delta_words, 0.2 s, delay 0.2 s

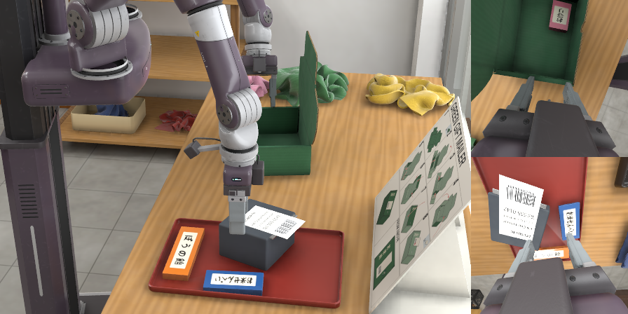R 5 775 1271, 0 100 1, -8 1 -100, 67. L 61 811 1904, 2 90 -43, -100 0 -3, 60. Base. Camera 896, 0 45 89, 100 0 0

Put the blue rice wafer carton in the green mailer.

R left 8 down 9 near 57 tipaway 0 L down 6 near 1 tipaway 1 B500500500
